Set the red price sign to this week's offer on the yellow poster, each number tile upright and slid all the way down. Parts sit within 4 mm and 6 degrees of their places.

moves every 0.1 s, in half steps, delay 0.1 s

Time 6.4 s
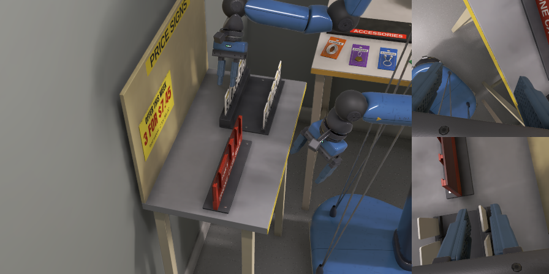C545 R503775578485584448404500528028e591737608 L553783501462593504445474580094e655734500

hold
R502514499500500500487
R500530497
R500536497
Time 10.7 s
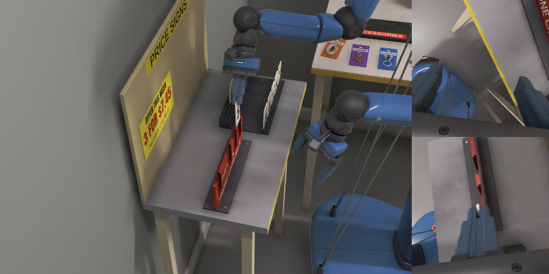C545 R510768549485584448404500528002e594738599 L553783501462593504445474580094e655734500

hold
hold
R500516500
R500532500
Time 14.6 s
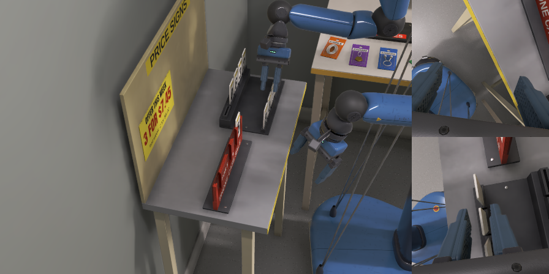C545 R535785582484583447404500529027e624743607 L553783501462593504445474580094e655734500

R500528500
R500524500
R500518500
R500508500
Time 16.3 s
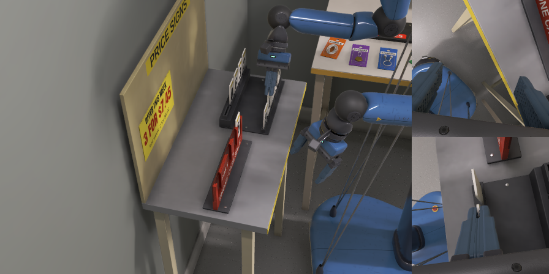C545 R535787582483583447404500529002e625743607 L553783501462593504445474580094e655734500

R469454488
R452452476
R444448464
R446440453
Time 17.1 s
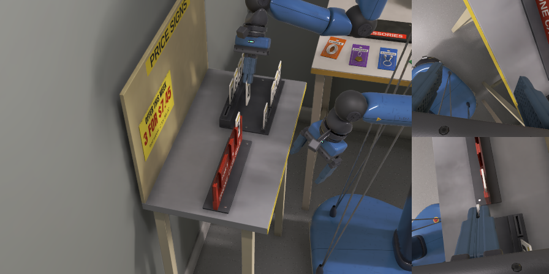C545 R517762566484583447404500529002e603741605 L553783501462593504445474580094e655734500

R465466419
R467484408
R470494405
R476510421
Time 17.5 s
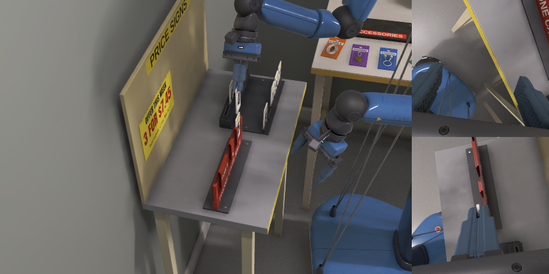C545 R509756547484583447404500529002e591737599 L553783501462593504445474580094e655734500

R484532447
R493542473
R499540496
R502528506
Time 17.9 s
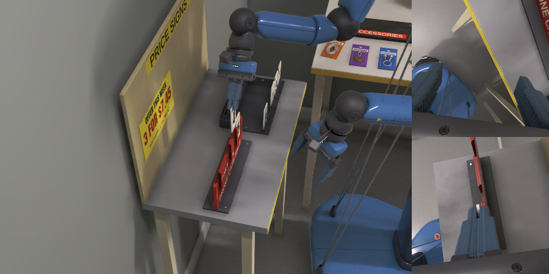C545 R506762537484583447404500529002e588735594 L553783501462593504445474580094e655734500

R501512504
hold
hold
R500500500
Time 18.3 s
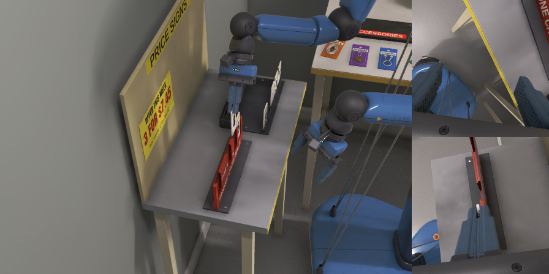C545 R506765537484583447404500529002e589736595 L553783501462593504445474580094e655734500

R500504500
R500508500
R501510502
R501512502
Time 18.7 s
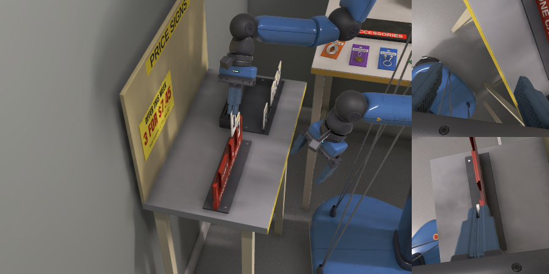C545 R506766537484583447404500529002e589736595 L553783501462593504445474580094e655734500

R500512500
R500510500
R500506500
hold
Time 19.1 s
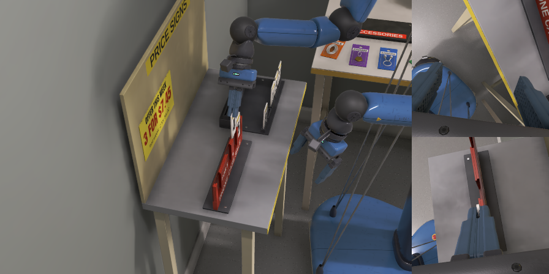C545 R506769537483583447404500529002e590736595 L553783501462593504445474580094e655734500

hold
R500516500
R500534500
R502542499
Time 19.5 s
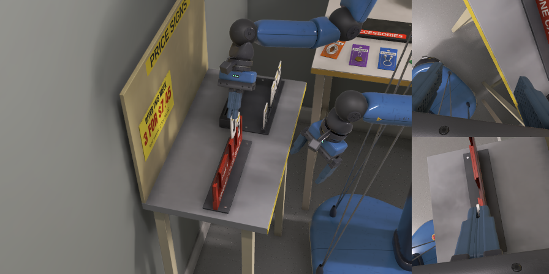C545 R506771537484583447404500529002e590736595 L553783501462593504445474580094e655734500

R502542499
R502538499
R501532502
R501524502
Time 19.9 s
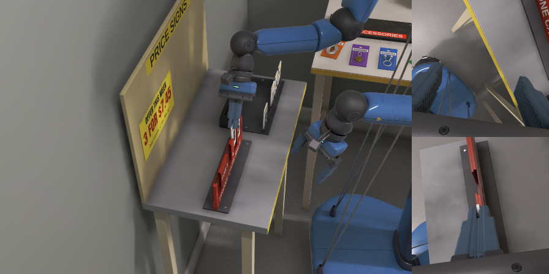C545 R506780537483583447404500529002e591737596 L553783501462593504445474580094e655734500

R500516500
hold
R502500499
hold
hold
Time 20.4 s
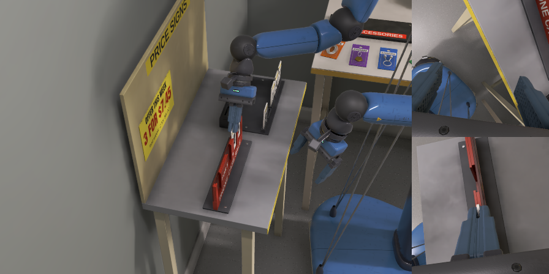C545 R506783537483583447404500529002e591737596 L553783501462593504445474580094e655734500

R502500499500500500513
hold
hold
hold
hold
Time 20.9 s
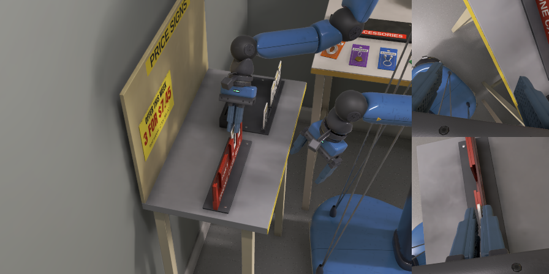C545 R506783537483583447404500529015e591737596 L553783501462593504445474580094e655734500

hold
R501488504500500500512
R502470509
R512460526
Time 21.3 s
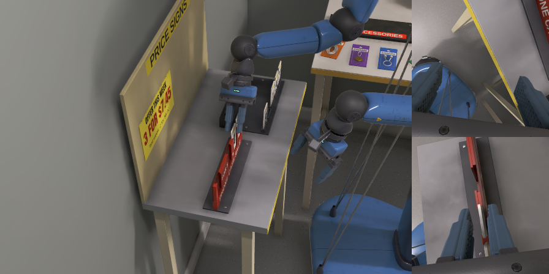C545 R506782537483583447404500529027e591737596 L553783501462593504445474580094e655734500

R525460551
R536472573
R544488587
R546502593
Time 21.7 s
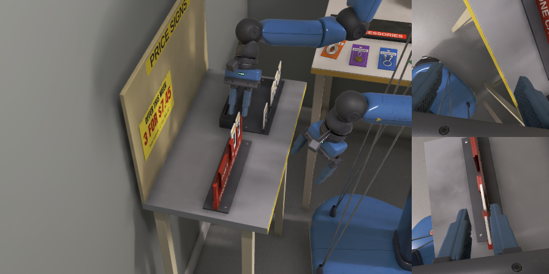C545 R511774548483583447404500529027e597739600 L553783501462593504445474580094e655734500

R546510593
R545514591
R545514591
R545514591
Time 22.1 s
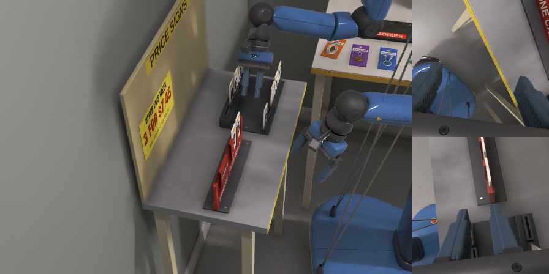C545 R521776568483583446404500529027e609742606 L553783501462593504445474580094e655734500

R545514591502498499500
R546516593
R546516593502500499500
R546516593
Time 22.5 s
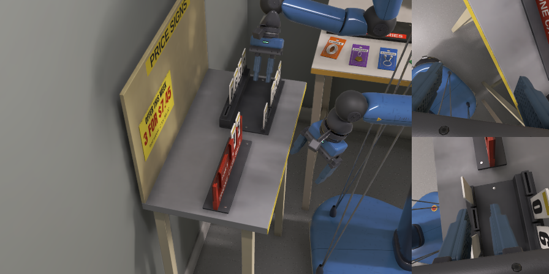C545 R531778588484583447404500529027e619743608 L553783501462593504445474580094e655734500

R544516594
R544516590
R541514582
R533512568
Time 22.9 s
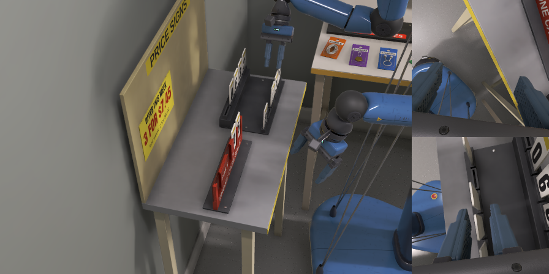C545 R541782609484583447404500529027e623743607 L553783501462593504445474580094e655734500

R524512552
R514510532
R505504514
R501500502502500499500
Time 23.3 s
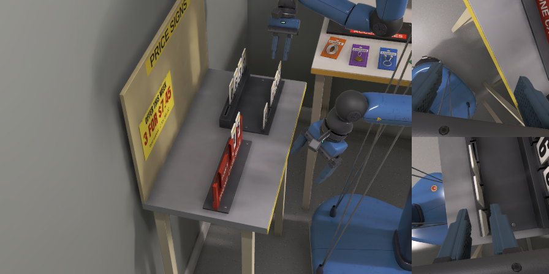C545 R547784620484583447404500529027e622743607 L553783501462593504445474580094e655734500

hold
R500500500
R500506500500500500488
R500518500
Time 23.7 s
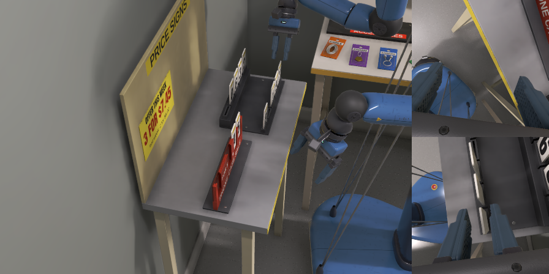C545 R547784620484584447404500529027e622743607 L553783501462593504445474580094e655734500

R500528500
R500530500
R500526500
R500520500
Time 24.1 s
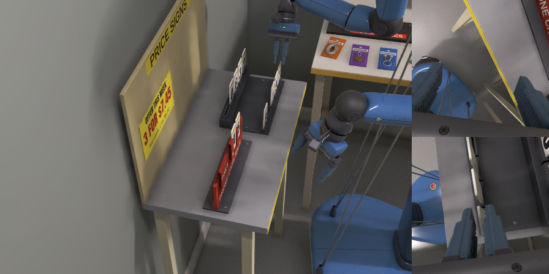C545 R547789620484583447404500529015e622743607 L553783501462593504445474580094e655734500

R501512502
hold
R500500500
R500500500501500502485
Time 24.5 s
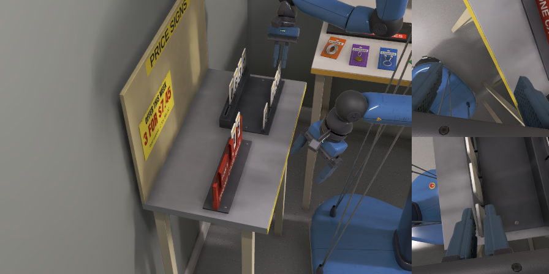C545 R547792621484583447404500529015e623743607 L553783501462593504445474580094e655734500

hold
hold
hold
hold
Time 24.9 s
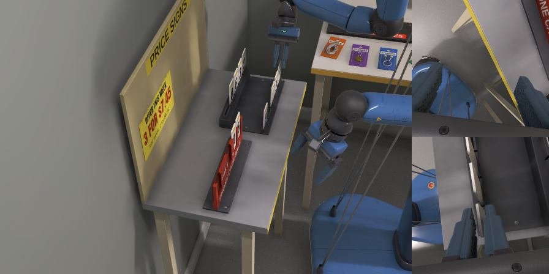C545 R547792621484584448404499529015e623743607 L553783501462593504445474580094e655734500

hold
R500498500
R500486500
R500472500
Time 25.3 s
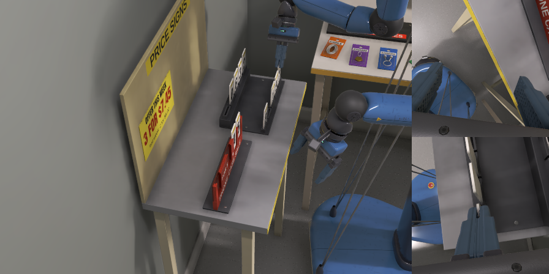C545 R547792621484584448404499529002e623743607 L553783501462593504445474580094e655734500

R499456498
R495448496
R474452485
R449458468499500498500
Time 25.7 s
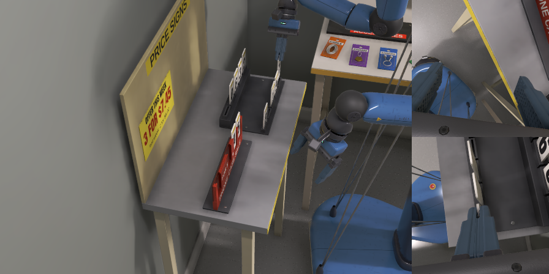C545 R546784620483584448404499529002e622743607 L553783501462593504445474580094e655734500

R441462444
R445466422
R452466411
R458464406
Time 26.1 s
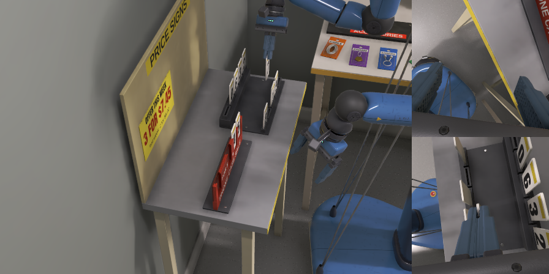C545 R535775609484584448404500529002e616743609 L553783501462593504445474580094e655734500

R459464404
R457464405
R457464405
R457466405
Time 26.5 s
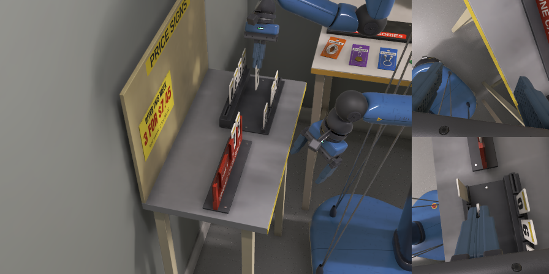C545 R525767588484584448404500529002e610742609 L553783501462593504445474580094e655734500

R454466404
R457466405
R462474401
R464484397
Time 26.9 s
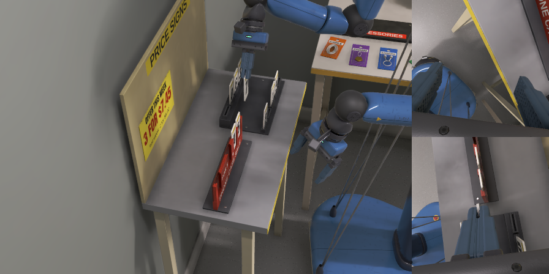C545 R516760567484584448404500529002e599740605 L553783501462593504445474580094e655734500

R466492396
R467496398
R468500397
R470502398
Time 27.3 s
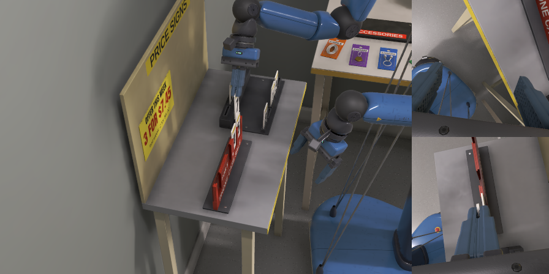C545 R508758544484584448404500529002e589736597 L553783501462593504445474580094e655734500

R474512410
R479522431
R487532462
R494536489
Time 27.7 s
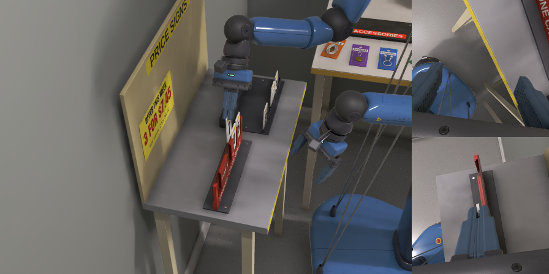C545 R502760524484584448404500529002e581731588 L553783501462593504445474580094e655734500

R500524503
hold
hold
hold
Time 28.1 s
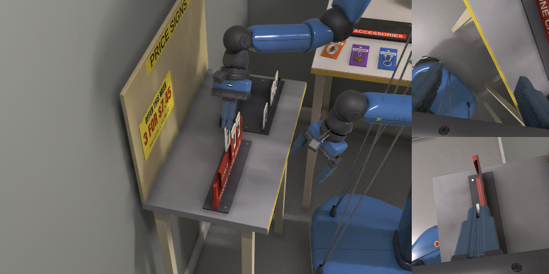C545 R502765522484583447404500529002e582731587 L553783501462593504445474580094e655734500

hold
R500504500
R500510503
R500512503
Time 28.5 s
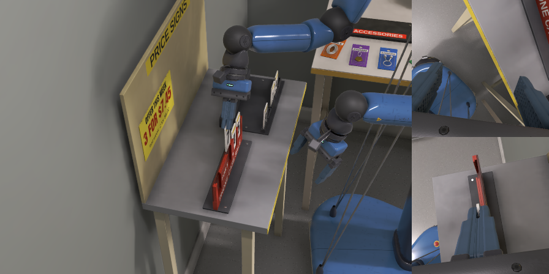C545 R502765522484584447404500529002e582731587 L553783501462593504445474580094e655734500

R500510500
R500510500
R500510500
R500506500
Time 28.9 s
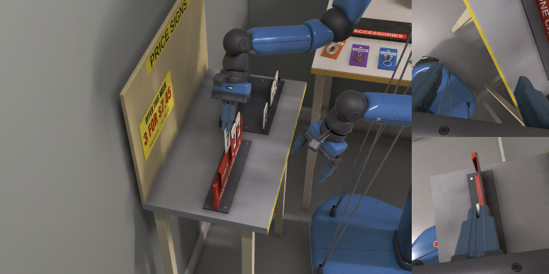C545 R501768522484584447404500529002e582731588 L553783501462593504445474580094e655734500

hold
R501500502
hold
R500500500
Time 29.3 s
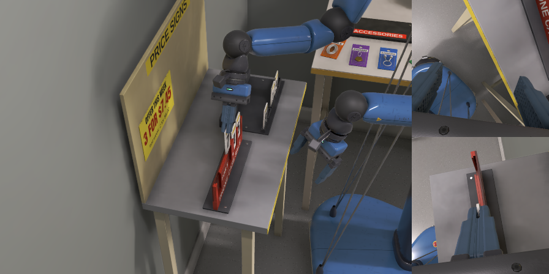C545 R501769522484584447404500529002e582731588 L553783501462593504445474580094e655734500

R500512500
R500530500
R502540499
R502544499
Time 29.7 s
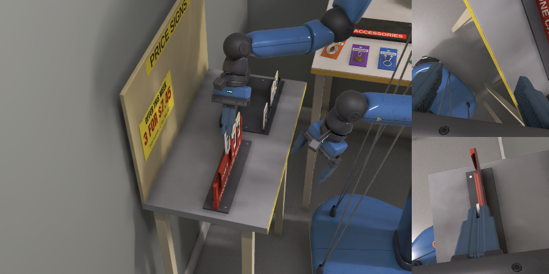C545 R501772522484584447404500529002e583732588 L553783501462593504445474580094e655734500

R500540500
R500532500
R500524500
R500516500
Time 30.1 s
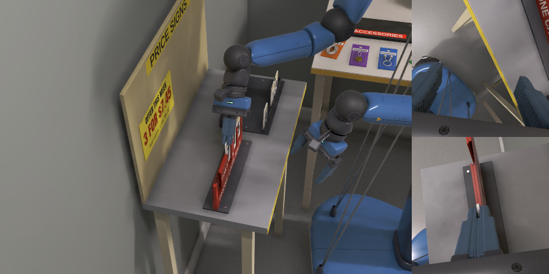C545 R501781522484584447404500529002e583732588 L553783501462593504445474580094e655734500

R500508500
R500502500
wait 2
R500502500500500500513
hold
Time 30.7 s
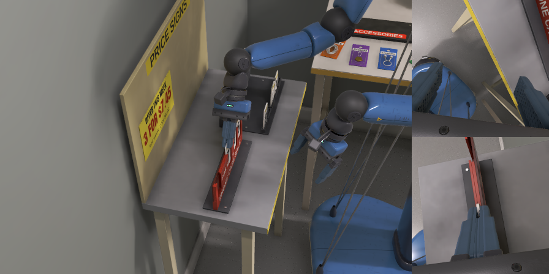C545 R501783522484584447404500529002e583732588 L553783501462593504445474580094e655734500

hold
hold
hold
hold
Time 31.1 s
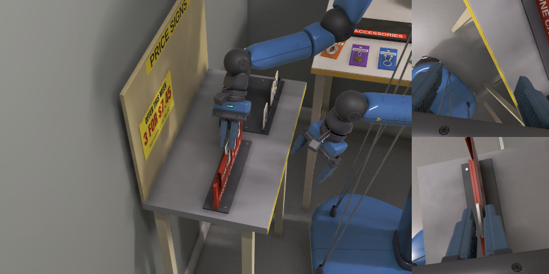C545 R501783522484584447404500529015e583732588 L553783501462593504445474580094e655734500

R502492503500500500512
R503472508
R504458522
R506460552
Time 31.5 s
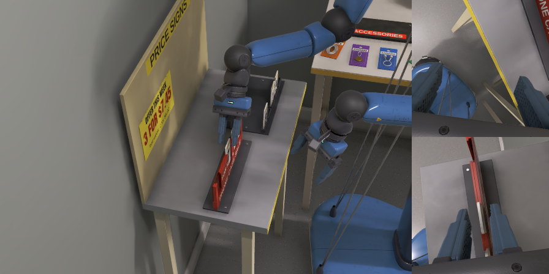C545 R502779524484583447404500529027e583732588 L553783501462593504445474580094e655734500

R509470580
R513484595
R513496602
R514502604497498500500
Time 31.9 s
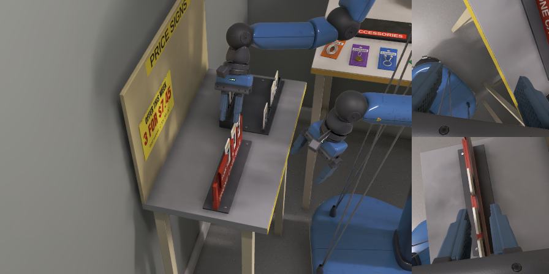C545 R504774542484583447404500529027e588736595 L553783501462593504445474580094e655734500

R514500604
R513500602498500501500
R513502602
R513502602498500501500
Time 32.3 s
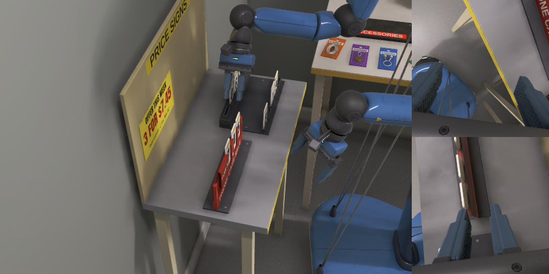C545 R507774565484582446404500529027e595739603 L553783501462593504445474580094e655734500

R513502602
R514502604497500500500
R514502604
R513502602
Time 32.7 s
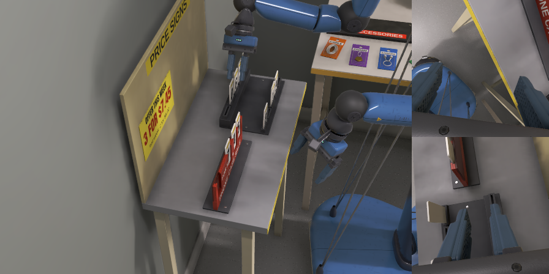C545 R510774588483581444404500529027e598740609 L553783501462593504445474580094e655734500

R514502599500500500500
R512502593498500501500
R509504580
R507506560
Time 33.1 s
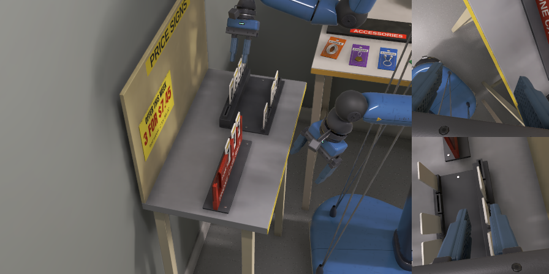C545 R513775609482580443404500529027e598739615 L553783501462593504445474580094e655734500

R506506538500500500500
R502502516
R500500503500500500500
hold
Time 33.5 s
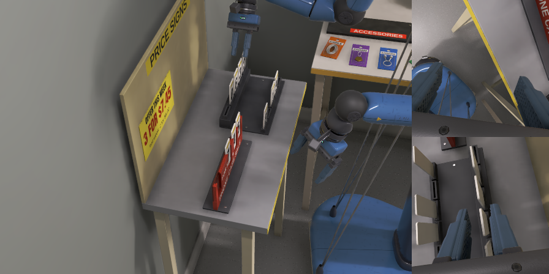C545 R514776616482580442404500529027e597739618 L553783501462593504445474580094e655734500

hold
R500518500500500500488
R500536500
R500538500
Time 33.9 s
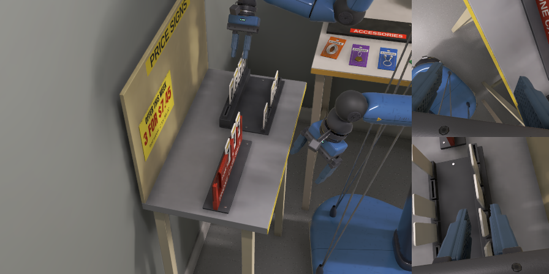C545 R514779616483580442404500529027e597739618 L553783501462593504445474580094e655734500

R500530500
R500516500
hold
hold
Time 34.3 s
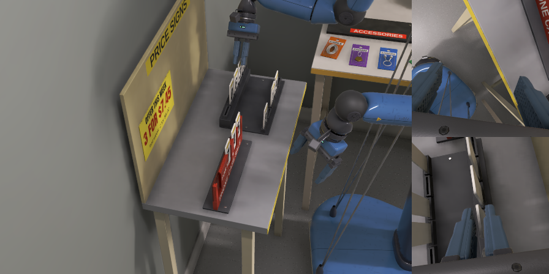C545 R514784616483580442404500529015e598739618 L553783501462593504445474580094e655734500

R500500500500500500485
hold
hold
hold
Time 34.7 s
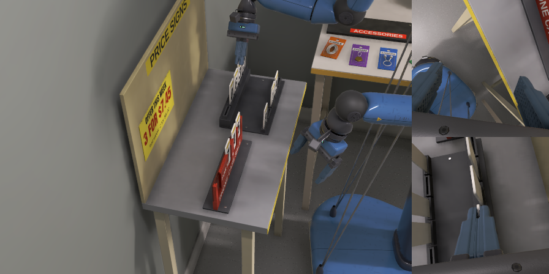C545 R514784616483580442404500529002e597739618 L553783501462593504445474580094e655734500

R502498499
R502486499
R502472499
R502456499
R504446495
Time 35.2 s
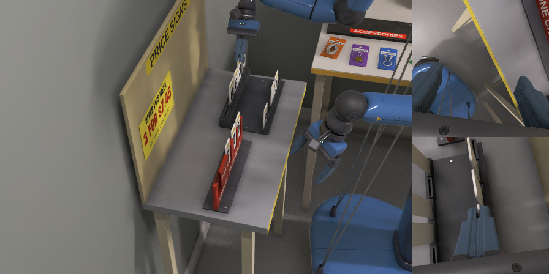C545 R514780616483580442404500529002e598739618 L553783501462593504445474580094e655734500

R514450472
R527460445
R521466420
R505470402
